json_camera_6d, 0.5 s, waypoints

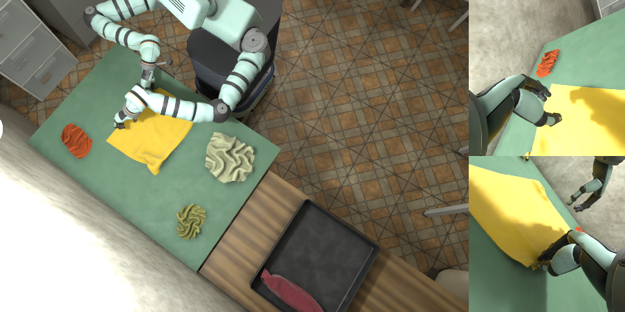R -359 -285 1340, -1 29 96, -42 87 -27, 0, tips 11 31 104, 18 40 105, 6 42 105. L -422 -133 1227, 1 25 97, 94 -34 7, 37, tips 13 -14 104, 17 -64 105, 3 -64 105. Base. Camera 1245, -1 -25 -97
{"right": {"position": [-0.359, -0.285, 1.340], "rotation": [0.907, 0.405, -0.110, -0.420, 0.867, -0.269], "gripper": 0.000, "thumb": [0.011, 0.031, 0.104], "index": [0.018, 0.040, 0.105], "middle": [0.006, 0.042, 0.105]}, "left": {"position": [-0.422, -0.133, 1.227], "rotation": [-0.347, -0.907, 0.238, 0.938, -0.339, 0.074], "gripper": 0.037, "thumb": [0.013, -0.014, 0.104], "index": [0.017, -0.064, 0.105], "middle": [0.003, -0.064, 0.105]}, "base": [0.000, 0.000, 0.000]}

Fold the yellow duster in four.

{"right": {"position": [-0.342, -0.277, 1.337], "rotation": [0.907, 0.405, -0.112, -0.420, 0.866, -0.270], "gripper": 0.000, "thumb": [0.017, 0.063, 0.086], "index": [0.015, 0.018, 0.092], "middle": [0.004, 0.031, 0.098]}, "left": {"position": [-0.422, -0.133, 1.227], "rotation": [-0.347, -0.907, 0.237, 0.938, -0.339, 0.075], "gripper": 0.037, "thumb": [0.013, -0.014, 0.104], "index": [0.018, -0.064, 0.105], "middle": [0.003, -0.064, 0.105]}, "base": [0.002, -0.018, 0.001]}
